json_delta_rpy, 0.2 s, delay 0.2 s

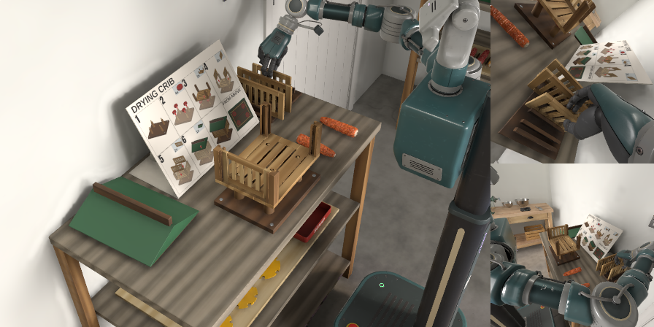R 664 -181 933, 21 0 -98, -2 100 0, 21, tips 15 30 124, 23 66 125, 6 66 124, -10 40 65, -21 39 59. Base. Camera -251 1228 2063, 43 -59 -68, -81 -58 -2

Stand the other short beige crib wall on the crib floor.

{"arm": {"thumb": {"thumb_x": 0.0, "thumb_y": -4.7, "thumb_z": 1.7}, "index": {"index_x": 0.0, "index_y": 2.6, "index_z": 0.7}, "ring": {"ring_x": 0.0, "ring_y": -0.1, "ring_z": 2.7}, "little": {"little_x": -0.1, "little_y": -0.3, "little_z": 2.1}}}
